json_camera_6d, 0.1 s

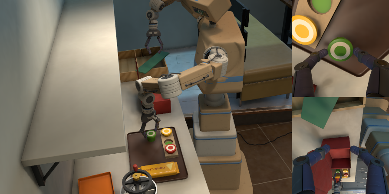R 57 -298 2201, 6 97 25, 99 -4 -11, 42, tips 0 -30 146, 0 29 146. L 25 190 1797, 10 82 57, -74 44 -50, 53, tips 0 35 146, 0 -34 147. Base. Camera 2049, -9 -82 -57
{"right": {"position": [0.057, -0.298, 2.201], "rotation": [0.092, -0.254, 0.963, 0.994, -0.039, -0.106], "gripper": 0.042, "thumb": [0.000, -0.030, 0.146], "index": [0.000, 0.029, 0.146]}, "left": {"position": [0.025, 0.190, 1.797], "rotation": [0.661, 0.375, -0.650, -0.744, 0.441, -0.502], "gripper": 0.053, "thumb": [0.000, 0.035, 0.146], "index": [0.000, -0.034, 0.147]}, "base": [0.000, 0.000, 0.000]}

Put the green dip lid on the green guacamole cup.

{"right": {"position": [0.057, -0.298, 2.201], "rotation": [0.092, -0.254, 0.963, 0.994, -0.039, -0.106], "gripper": 0.043, "thumb": [0.000, -0.030, 0.147], "index": [0.000, 0.029, 0.146]}, "left": {"position": [0.026, 0.195, 1.801], "rotation": [0.661, 0.376, -0.649, -0.744, 0.441, -0.502], "gripper": 0.038, "thumb": [0.000, 0.033, 0.145], "index": [0.000, -0.030, 0.147]}, "base": [0.000, 0.000, 0.000]}
